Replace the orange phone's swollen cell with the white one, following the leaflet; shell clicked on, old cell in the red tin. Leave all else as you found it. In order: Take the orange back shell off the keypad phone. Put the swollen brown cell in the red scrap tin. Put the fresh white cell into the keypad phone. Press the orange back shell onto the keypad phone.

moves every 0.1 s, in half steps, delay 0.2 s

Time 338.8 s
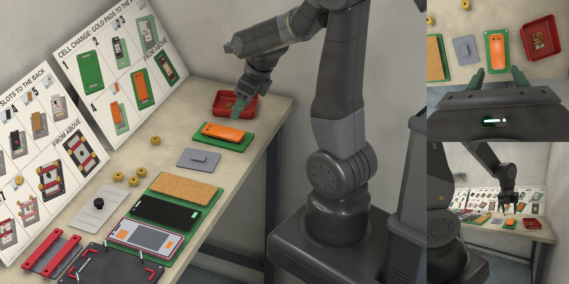C538 R510764625470594514543500590062e558644557

hold
hold
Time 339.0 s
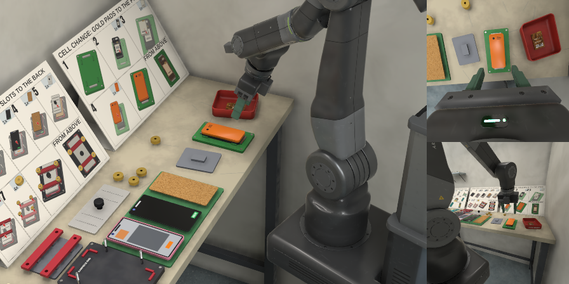C538 R510763625470594514543500590062e558644557

hold
hold
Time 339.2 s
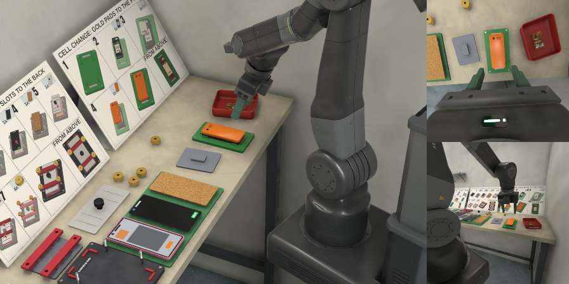C538 R510763625470594514543500590062e558644557

hold
hold
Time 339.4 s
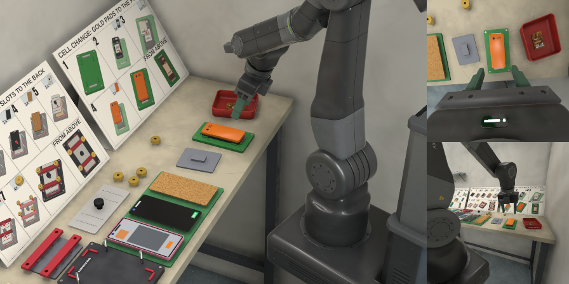C538 R510763625470594514543500590062e558644557

hold
hold
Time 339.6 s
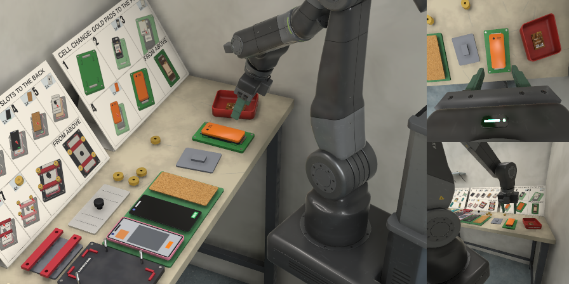C538 R510763625470594514543500590062e558644557

hold
hold
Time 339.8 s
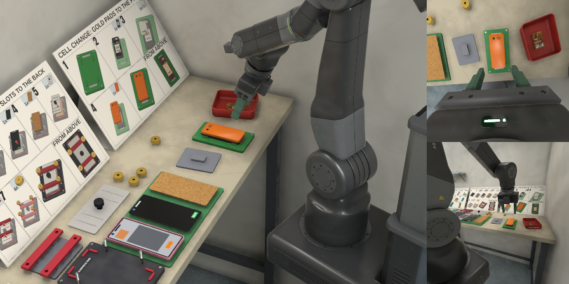C538 R510763625470594514543500590062e558644557

done
